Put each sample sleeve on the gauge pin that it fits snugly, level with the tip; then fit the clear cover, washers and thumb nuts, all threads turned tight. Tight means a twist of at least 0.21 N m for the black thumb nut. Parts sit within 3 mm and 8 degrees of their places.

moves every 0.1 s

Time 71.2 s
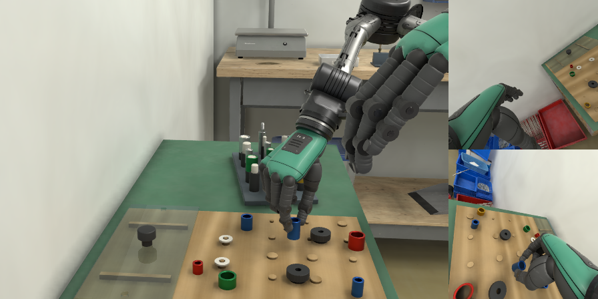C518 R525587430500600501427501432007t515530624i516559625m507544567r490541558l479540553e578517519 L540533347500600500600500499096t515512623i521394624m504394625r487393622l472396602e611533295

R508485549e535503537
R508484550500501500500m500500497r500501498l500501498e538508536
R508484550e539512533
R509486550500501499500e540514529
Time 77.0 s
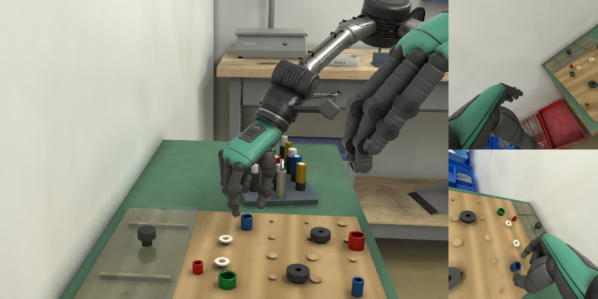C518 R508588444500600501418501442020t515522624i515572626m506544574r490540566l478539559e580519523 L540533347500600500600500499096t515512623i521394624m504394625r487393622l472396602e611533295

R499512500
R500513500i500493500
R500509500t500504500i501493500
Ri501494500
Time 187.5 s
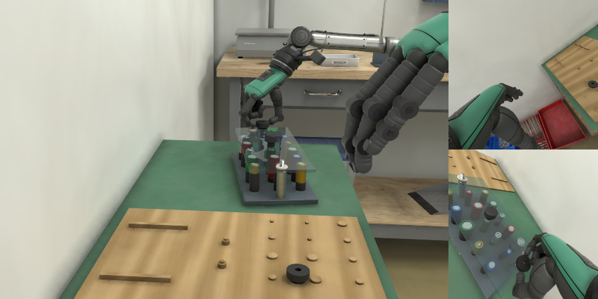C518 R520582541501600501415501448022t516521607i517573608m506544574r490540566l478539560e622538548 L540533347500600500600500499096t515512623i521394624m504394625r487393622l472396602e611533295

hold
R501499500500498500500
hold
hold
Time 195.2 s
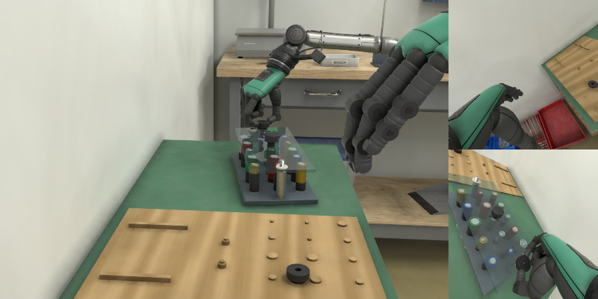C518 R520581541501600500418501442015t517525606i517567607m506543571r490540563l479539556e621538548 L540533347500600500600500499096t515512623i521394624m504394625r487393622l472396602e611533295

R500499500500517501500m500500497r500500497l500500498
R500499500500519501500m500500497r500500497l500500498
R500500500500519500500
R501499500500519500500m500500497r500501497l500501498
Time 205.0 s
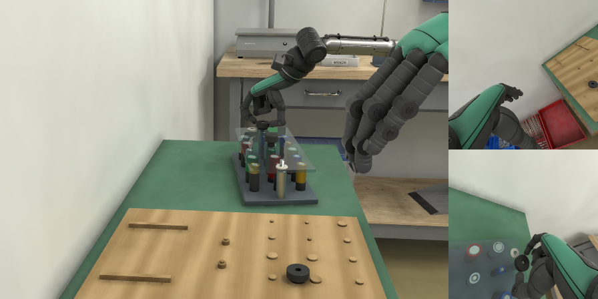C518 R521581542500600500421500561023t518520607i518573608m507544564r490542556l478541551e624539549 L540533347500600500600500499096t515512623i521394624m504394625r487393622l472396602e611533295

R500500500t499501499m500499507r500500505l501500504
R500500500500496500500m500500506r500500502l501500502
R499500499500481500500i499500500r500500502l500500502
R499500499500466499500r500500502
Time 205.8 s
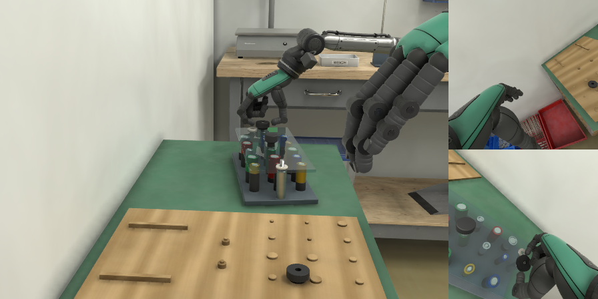C518 R521582541501600501400501490022t516521606i516573608m506543574r490541565l479540558e628538549 L540533347500600500600500499096t515512623i521394624m504394625r487393622l472396602e611533295

R499500500500457500500r500499501l500499501
R499500500500461500500
R499499500499476500500
R500499500499491500500
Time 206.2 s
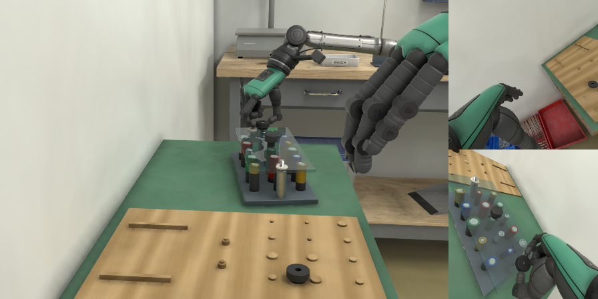C518 R520581541500600500419500442022t516521606i516573608m506543574r490540566l478539559e620540548 L540533347500600500600500499096t515512623i521394624m504394625r487393622l472396602e611533295

hold
hold
Rt500503500i500497500
Rt501505500i501495500
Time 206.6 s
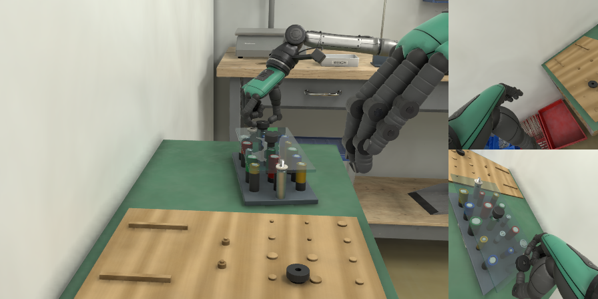C518 R520581541500600500419500441021t516522606i517573608m506543574r490540566l478539559e620540548 L540533347500600500600500499096t515512623i521394624m504394625r487393622l472396602e611533295

Ri501495500
Ri501495500
Rt500497500i500499500
Rt500504498i501494497m500500499r500500499l501500499
Rt501511496i502488494m500500497r500500497l501501497
Rt501516494i503484492
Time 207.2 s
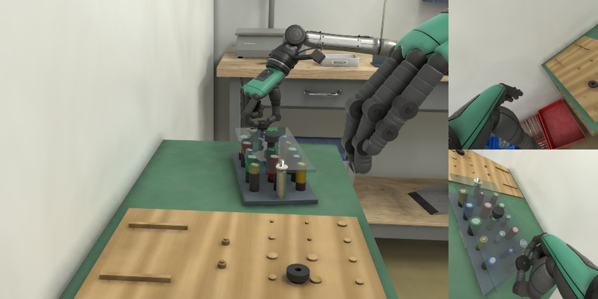C518 R520582541500600500419500441015t517525606i518567607m506543573r490540565l479539558e620540548 L540533347500600500600500499096t515512623i521394624m504394625r487393622l472396602e611533295

R500499500500502500500t501515495m500500497r500500497l501501497
R500499500500508500500t502517494i503483492m500500497r500500497l501501498
R501499500500515501500m500500497l500500498
R501499500500518501500m500500497r500500497l500500498
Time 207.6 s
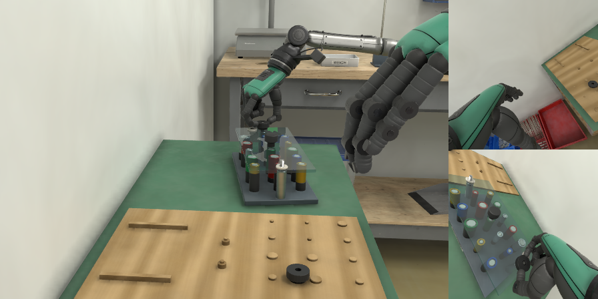C518 R520581541500600500413500451015t517525606i518567608m507543569r490541561l479540555e623539548 L540533347500600500600500499096t515512623i521394624m504394625r487393622l472396602e611533295

R501500500500519500500m500500497l500500498
R501500500500519500500
R501499500500517501500m500500497r500501497l500501498
R500499499500510501500
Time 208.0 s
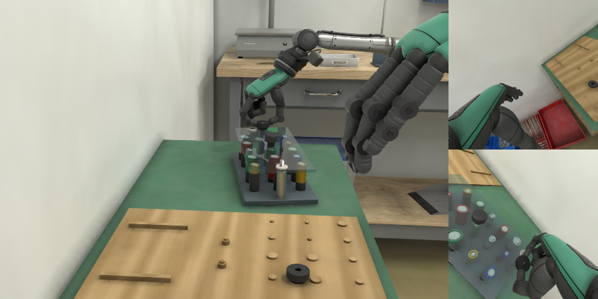C518 R520581541500600500403500476015t517526606i518567608m507543565r490541558l478540553e627538549 L540533347500600500600500499096t515512623i521394624m504394625r487393622l472396602e611533295

hold
Rm500501499r500501499l500501499
hold
hold
R500499500500502500500
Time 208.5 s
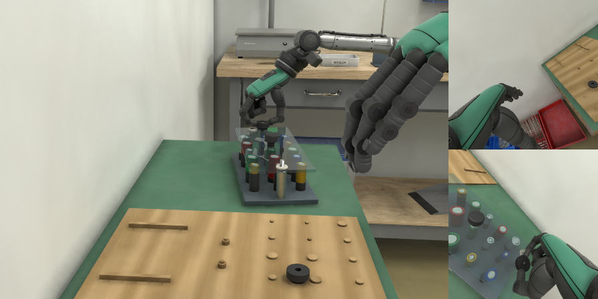C518 R520581541500600500402500479015t517525606i518567608m507544563r490542556l478542551e627538549 L540533347500600500600500499096t515512623i521394624m504394625r487393622l472396602e611533295

R501499500500510500500
R501499500500518500500
R501499499500522501500
R501499499500523501500
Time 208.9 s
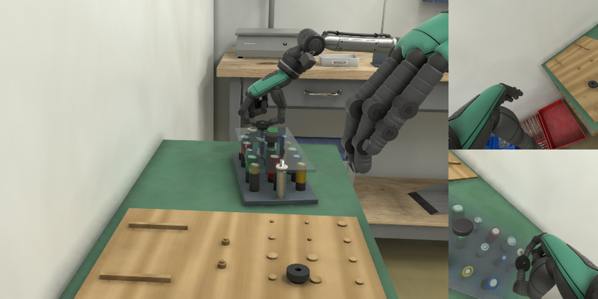C518 R520582541500600500400500505015t517526606i517568608m507544563r490542556l478542551e629538549 L540533347500600500600500499096t515512623i521394624m504394625r487393622l472396602e611533295

R501499499500523500500
R501499499500524500500
R501499499501524501500
R501499499501523501500
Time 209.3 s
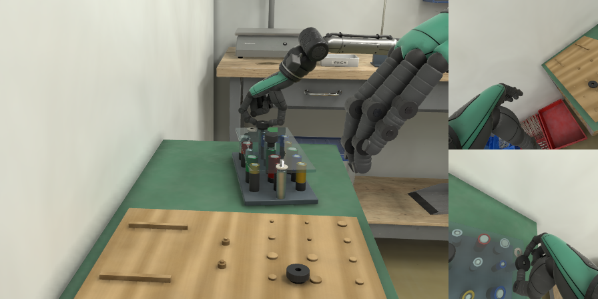C518 R521582541500600500408500539015t517526606i517568608m507544563r490542556l478542551e628538549 L540533347500600500600500499096t515512623i521394624m504394625r487393622l472396602e611533295

R501499499500523500500
R501499499500522500500
R501499499500514500500
hold
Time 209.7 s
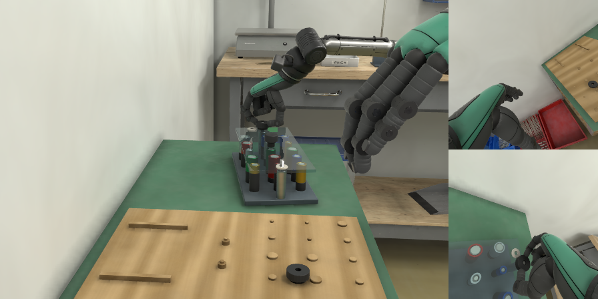C518 R521582541500600500421500561015t517526606i517568608m507544563r490542556l478542551e624539549 L540533347500600500600500499096t515512623i521394624m504394625r487393622l472396602e611533295

hold
Rt501512496i502486494r500501500
Rt501504498i501495498
Rt500499500i500501500r500499500
Rt500498500r500499500
Rt500497500i500502500
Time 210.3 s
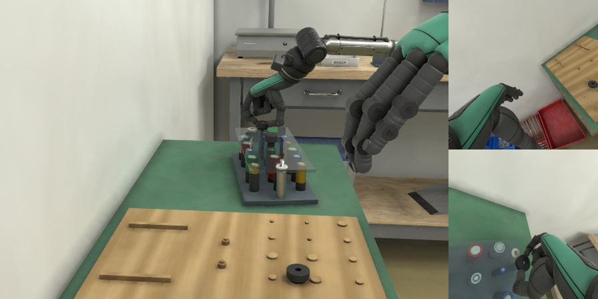C518 R521581541500600500421500561018t517524607i517570609m507544563r490542556l478542551e624539549 L540533347500600500600500499096t515512623i521394624m504394625r487393622l472396602e611533295

R500499500t500497500i500502499
Rt499497500i499503499
hold
Ri500502500m500499504r500499502l500499501
Ri500501500m500499507r500499506l501498505
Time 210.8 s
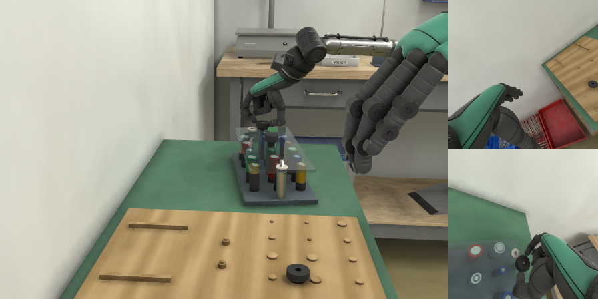C518 R521581541500600500421500561022t516521606i517573608m507544564r490541557l478542551e624539549 L540533347500600500600500499096t515512623i521394624m504394625r487393622l472396602e611533295

R500500500500497500500m500500508l500499504
R500500500500482500500m500500506l501498504
R500500500500466499500m500500504r500500502l501498503
R500500501500459499500r500500502l501499503
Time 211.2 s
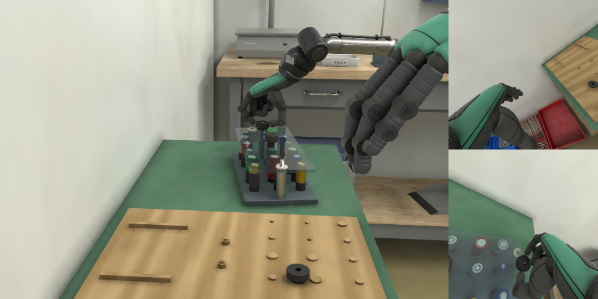C518 R521582541501600500408501539022t516521606i517573608m507543573r490541562l479539557e627538549 L540533347500600500600500499096t515512623i521394624m504394625r487393622l472396602e611533295

R500500501500457500500r500500502
R499500501500457500500r500500502
R499499501500457500500r500500502l500500501
R499499501499456500500l500500501
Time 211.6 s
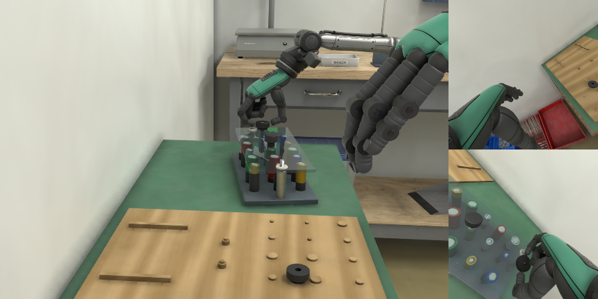C518 R520582541501600501403501476022t516521606i517573608m507543574r490540565l479539559e627538549 L540533347500600500600500499096t515512623i521394624m504394625r487393622l472396602e611533295

R499500500499459500500
R499500499500474500500
R499499500500490500500
R501499500
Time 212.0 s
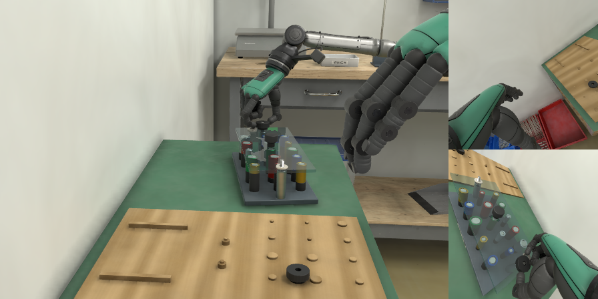C518 R520582541501600500420501440022t516521606i517573608m507543574r490541566l479539559e620540548 L540533347500600500600500499096t515512623i521394624m504394625r487393622l472396602e611533295

hold
Rt501503500i500497500
Rt501505500i500495500
Ri501495500
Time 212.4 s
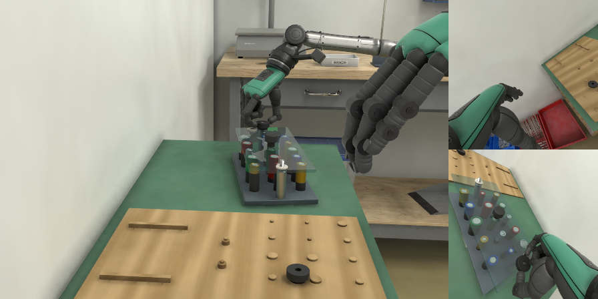C518 R520581541501600500420501440019t517523607i517571608m507543574r490541566l479539559e620540548 L540533347500600500600500499096t515512623i521394624m504394625r487393622l472396602e611533295

R500499500i501495500
Rt500497500i500497500
Rt500503498i501494497m500500499r500500499l500500499
Rt501511496i502489495m500500497r500500497l500500498
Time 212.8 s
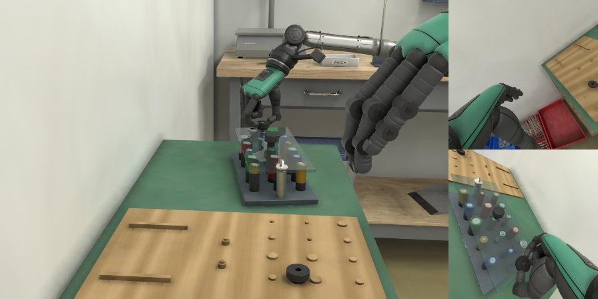C518 R520581541501600500420501441016t517524606i517567607m507543573r490541565l479539559e620540548 L540533347500600500600500499096t515512623i521394624m504394625r487393622l472396602e611533295

Rt501517494i503485492l501500497
Rt501515495m500500497r500500497
Rt502517494i503483492m500500497r500500497l501501497
Rm500500497
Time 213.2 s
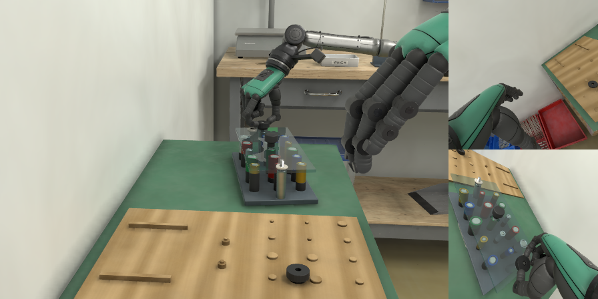C518 R520581541501600500420501441015t517525607i517567608m507543569r491541561l479539555e620540548 L540533347500600500600500499096t515512623i521394624m504394625r487393622l472396602e611533295

Rm500500497r499500497l500500498
Rm500500497r499500497l500500498
hold
R501500500500501500500m500500497r500501497l500501498
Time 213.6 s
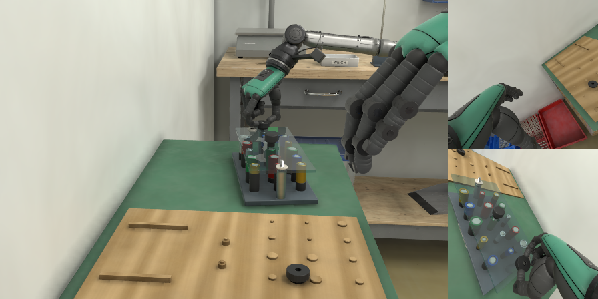C518 R520581541501600500420501441015t517525607i517567608m507543566r490540558l479540553e620540548 L540533347500600500600500499096t515512623i521394624m504394625r487393622l472396602e611533295

R501500500500508501500
R501500500500515501500
R501499500500518500500m500501499r500501499l500501499
R501499500500519500500
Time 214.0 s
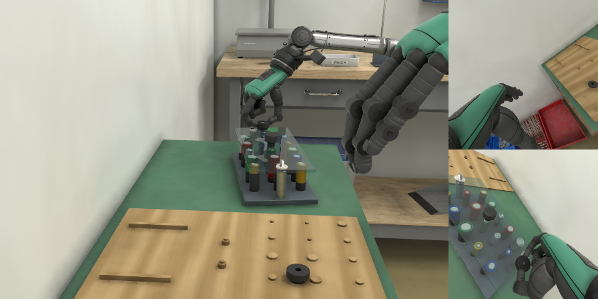C518 R520581541501600500409501459015t517525607i517567608m507544563r490542556l478541551e624539549 L540533347500600500600500499096t515512623i521394624m504394625r487393622l472396602e611533295

R501499500500519501500
R501499500500517501500
R501499500500511501500
hold
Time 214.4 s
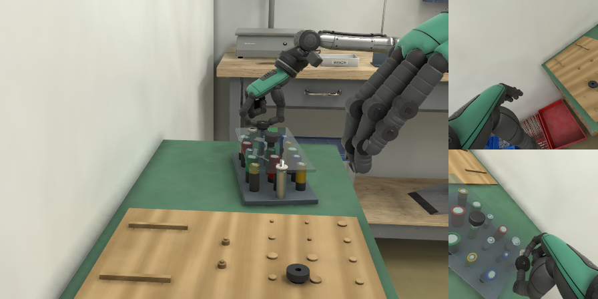C518 R520581541500600500402500478015t517526607i517567608m507544563r490542556l478541551e627538549 L540533347500600500600500499096t515512623i521394624m504394625r487393622l472396602e611533295

hold
hold
R501499500500510500500
R501499500500519500500
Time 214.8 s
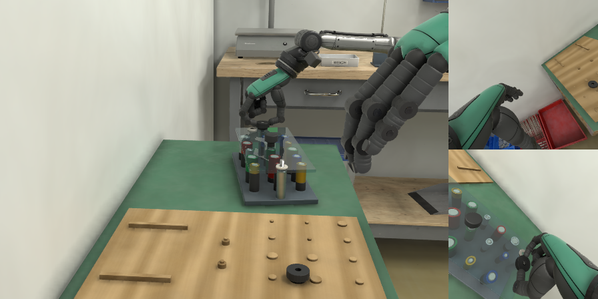C518 R520581541500600500401500488015t517526607i517567608m507544563r490542556l478541551e628538549 L540533347500600500600500499096t515512623i521394624m504394625r487393622l472396602e611533295

R501499500500523500500
R501499500500524501500
R501499499500524501500
R501499499500523500500
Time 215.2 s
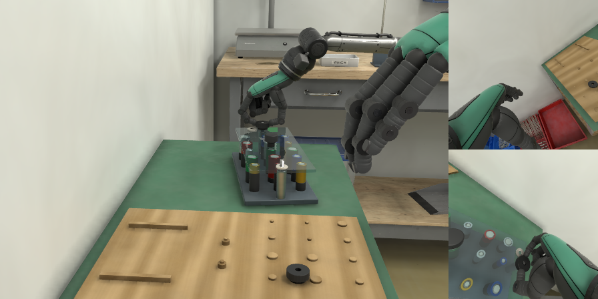C518 R520582541500600500403500523015t517526607i517567608m507544563r490542556l478541551e629538549 L540533347500600500600500499096t515512623i521394624m504394625r487393622l472396602e611533295

R501499499500523500500
R501498499500523501500
R501498499500523501500
R501498499500522500500
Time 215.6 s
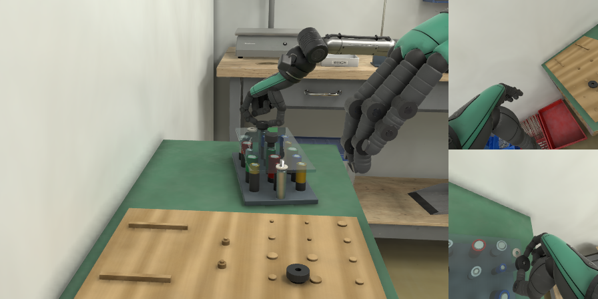C518 R521582541500600500416500554015t517526607i517567609m507544563r490542556l478541551e626539549 L540533347500600500600500499096t515512623i521394624m504394625r487393622l472396602e611533295

R501498499500514500500
hold
hold
Rt501512495i502486493m500501500r500501500
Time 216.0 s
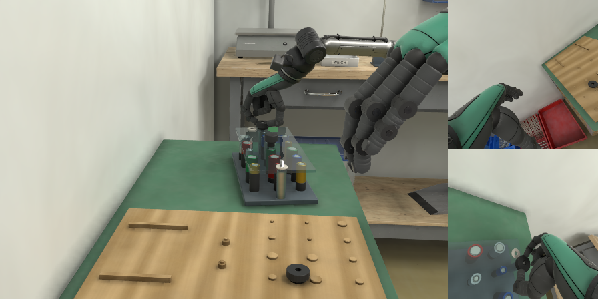C518 R521582541500600500421500561015t517526607i517567609m507544563r490542556l478541551e624539549 L540533347500600500600500499096t515512623i521394624m504394625r487393622l472396602e611533295

Rt501504498i501495498m500501500
Rt500499500i500501500m500499500r500499500
Rt500498500m500499500r500499500
Rt499497500i500502500
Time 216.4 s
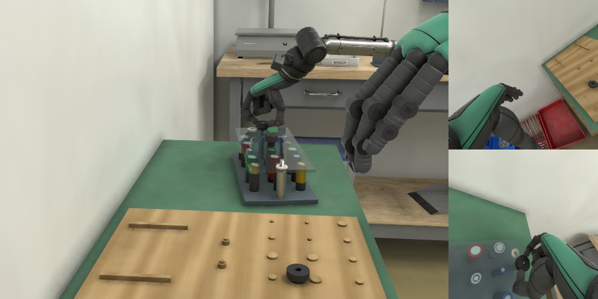C518 R521581541500600500421500561018t517524607i517570609m507544563r490542556l478541551e624539549 L540533347500600500600500499096t515512623i521394624m504394625r487393622l472396602e611533295

Rt499497500i500502500
Rt499496500i499505499m500500502r500500501l500499501
Rt500498500m500499506r500498503l501498503
Ri500502499m500500506r500499506l501498505
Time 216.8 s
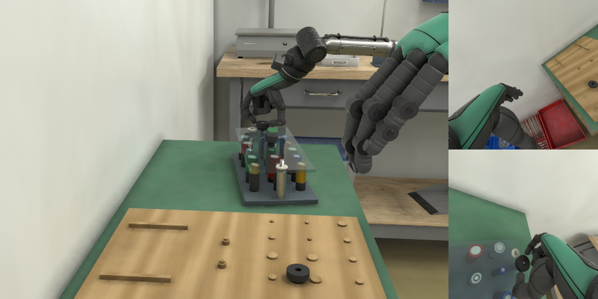C518 R521581541500600500421500561023t516521607i516574608m507543567r490540558l479540553e624539549 L540533347500600500600500499096t515512623i521394624m504394625r487393622l472396602e611533295

Rm500500506
R500500500500497500500i500499500m500500505r500500503
R500500500500483500500i500499500m500500504r500500502l500500502
R500500500500467499500r500500502
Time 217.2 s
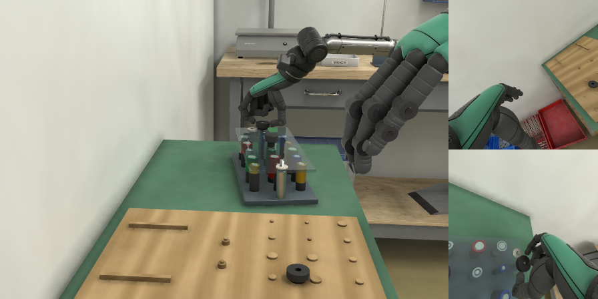C518 R521581541501600500411501546023t517521607i517573608m507543573r490540563l479539557e625539549 L540533347500600500600500499096t515512623i521394624m504394625r487393622l472396602e611533295

R500500501500458499500r500500502l500500502
R500500501500456500500m500500501r500500502
R499500501500457500500r500500502l500500502
R499500501500457500500
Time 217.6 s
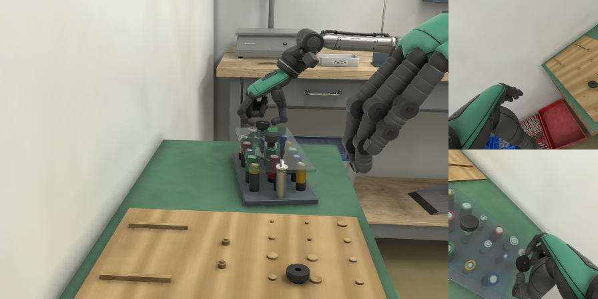C518 R520581541501600501401501484023t517521607i517573608m507543574r490540565l478539559e628538549 L540533347500600500600500499096t515512623i521394624m504394625r487393622l472396602e611533295

R499500501499457500500
R499500500499459500500
R499500499500474500500
R500500499500490500500
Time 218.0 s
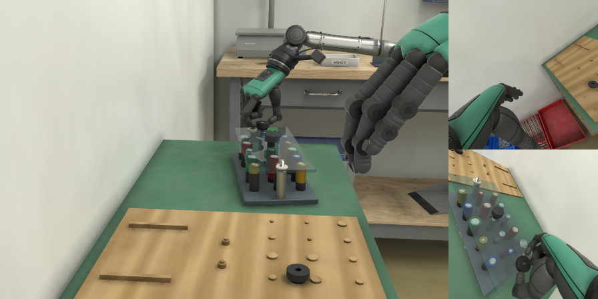C518 R520582541501600500419500442023t517521607i517573608m507543574r490540566l478539560e620541548 L540533347500600500600500499096t515512623i521394624m504394625r487393622l472396602e611533295

hold
hold
Rt500503500i500497500
Rt501505500i501495500
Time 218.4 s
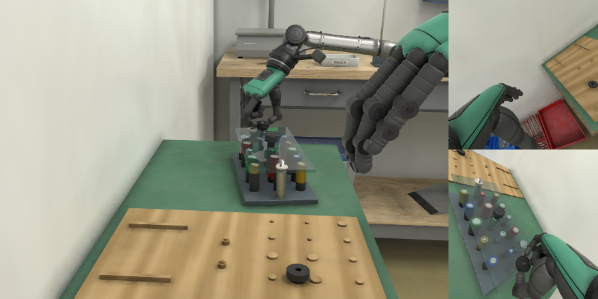C518 R520581541500600500420500441020t517522607i517572608m507543574r490540566l478539560e620541548 L540533347500600500600500499096t515512623i521394624m504394625r487393622l472396602e611533295

Ri501495500
Ri501495500
R500499500t499498500i500497500
Rt500504498i501494497m500500499r500500499l501500499
Rt501511496i502489494m500500497r500500497l501500497
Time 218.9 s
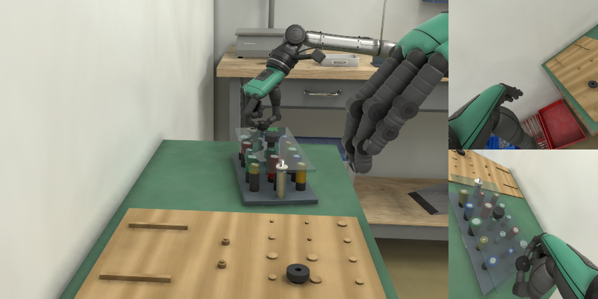C518 R520581541501600500420500441017t517523607i517567608m507543574r490540566l479539559e620541548 L540533347500600500600500499096t515512623i521394624m504394625r487393622l472396602e611533295

Rt502517494i503485492
R500499500500501500500m500500497r500500497l501500497
R501499500500508500500t502518493i503483492m500500497r500500497l501500497
R501499500500515501500m500500497
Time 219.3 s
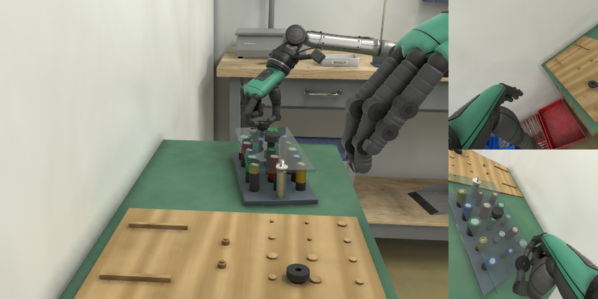C518 R520581541501600500417501444015t517525607i518567608m507544570r491540562l479539556e621541548 L540533347500600500600500499096t515512623i521394624m504394625r487393622l472396602e611533295

R501499500500518501500m500500497r500500497l500500498
R501499500500518500500m500500497r500500497l500500498
R501499500500519500500
R501499500500518501500m500500497r499501498l500501498
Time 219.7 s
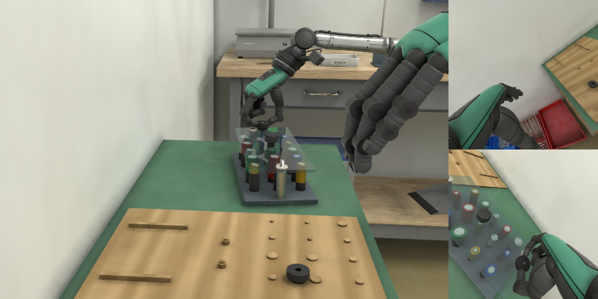C518 R520581541501600500405501469015t517525607i519567608m507544566r491540559l479539553e626539549 L540533347500600500600500499096t515512623i521394624m504394625r487393622l472396602e611533295

R501499500500511501500
hold
Rm500501498r500501499l500501499
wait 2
Rr500501499l500501500
R501499499
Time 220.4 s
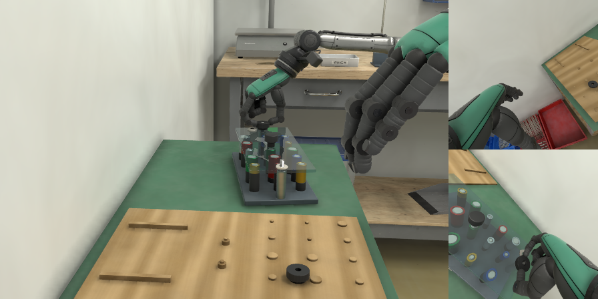C518 R520581541500600500402500478015t517526607i519567608m507545563r490542556l478542551e627538549 L540533347500600500600500499096t515512623i521394624m504394625r487393622l472396602e611533295

hold
hold
R501499499500510500500
R502499499500519500500
R502499499500523500500
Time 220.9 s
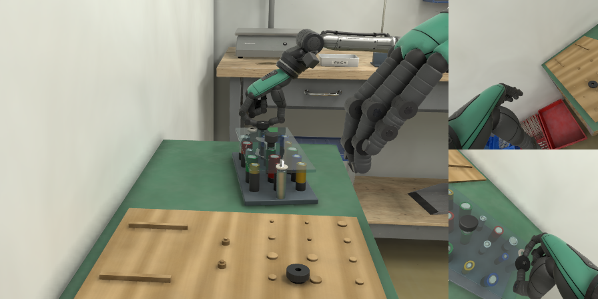C518 R520581541500600500400500496015t516526607i519568608m507545563r490542556l478542551e629537549 L540533347500600500600500499096t515512623i521394624m504394625r487393622l472396602e611533295

R502499499500524500500
R502499499500524501500
R502499499500523501500
R502498499500523500500
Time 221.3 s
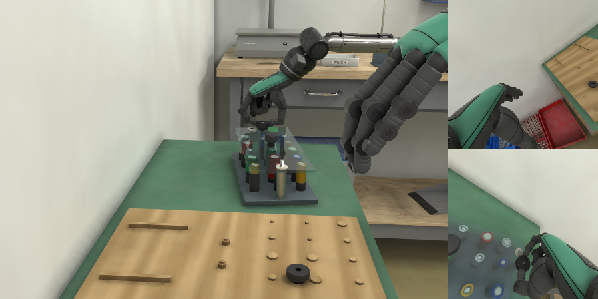C518 R521582541500600500405500530015t517526607i519568609m507545563r490542556l478542551e629537549 L540533347500600500600500499096t515512623i521394624m504394625r487393622l472396602e611533295

R502498499500524500500t504516493i502482490r500501499
R502498498500524500500
R502498498500522500500
R501498498500514500500
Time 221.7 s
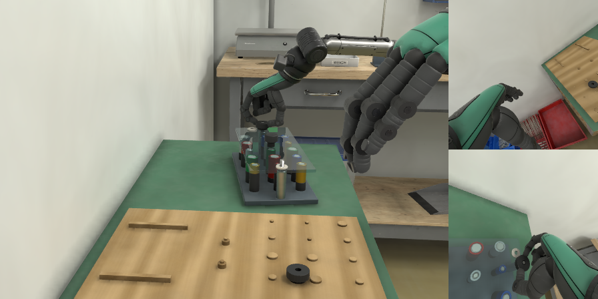C518 R521582541500600500420500559015t518526607i519568609m507545563r490543556l478542551e625539549 L540533347500600499600500499096t515512623i521394624m504394625r487393622l472396602e611533295

hold
hold
R501499499
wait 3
R501499500
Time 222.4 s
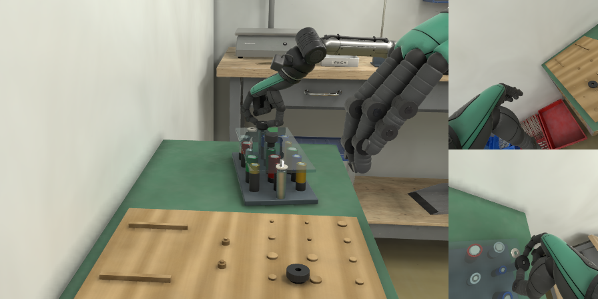C518 R521582542500600500421500561015t518526607i519567609m507545563r490543556l478542551e624540549 L540533347500600500600500499096t515512623i521394624m504394625r487393622l472396602e611533295

hold
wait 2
Rt502516494
Rt501508497i500491496
Rt500499500i500499500
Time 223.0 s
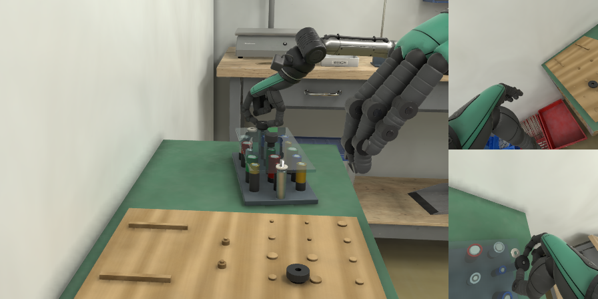C518 R521582542500600500421500561015t519526607i519568609m507545563r490543556l478542551e624540549 L540533347500600500600500499096t515512623i521394624m504394625r487393622l472396602e611533295

Ri500501500
Rt500498500i501502500
Rt499497500i500502499
Rt499496500i500503500
